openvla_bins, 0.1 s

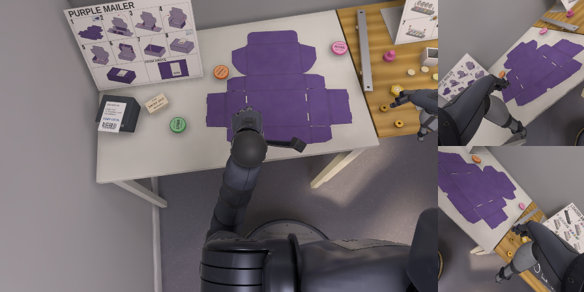R 518 -70 784, 12 44 89, -31 -83 46, 96, tips 15 -12 123, 21 106 124, 4 106 125, -13 107 122, -28 104 102. L 93 -26 780, 8 34 94, -3 94 -34, 96, tips 15 12 123, 21 -106 124, 4 -106 125, -13 -107 122, -28 -104 102. Base. Camera 1772, -8 -34 -94

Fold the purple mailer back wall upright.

128 128 128 128 128 128 255 128 128 128 128 128 128 128 128 128 128 128 128 128 128 128 129 128 128 128 128 128 255 128 128 128 128 128 128 128 128 128 128 128 128 128 128 128 128 128 134
